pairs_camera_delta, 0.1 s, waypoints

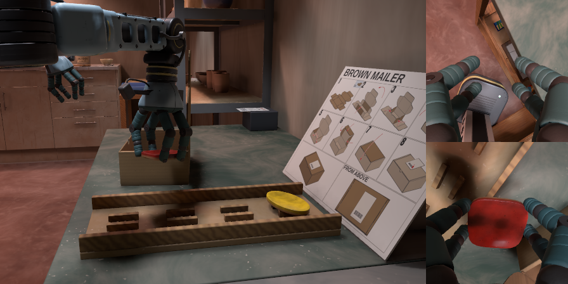R -105 19 740, -5 99 10, -74 -11 66, 58, tips 19 -36 130, 19 38 131, -19 40 131, -19 -42 131. L -476 -157 1276, 27 89 37, 92 -13 -37, 39, tips 18 28 131, 19 -27 131, -19 -28 131, -19 28 131. Base. Camera 306, 0 -97 -24

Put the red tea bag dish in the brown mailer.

R: position x=-37 y=-7 z=+31 rotation rx=+3.0 ry=+19.8 rz=+2.3 grip=-15 thumb thumb_x=+0 thumb_y=+17 thumb_z=-3 index index_x=+0 index_y=-26 index_z=-6 middle middle_x=+0 middle_y=-29 middle_z=-6 ring ring_x=+0 ring_y=+29 ring_z=-5 | L: position x=+0 y=+0 z=+0 rotation rx=+0.0 ry=+0.0 rz=-0.1 grip=+1 thumb thumb_x=+1 thumb_y=+0 thumb_z=+0 index index_x=+0 index_y=-1 index_z=+0 middle middle_x=+0 middle_y=+0 middle_z=+0 ring ring_x=+0 ring_y=+0 ring_z=+0 | base forward=+1 left=+0 turn_left=+0.0
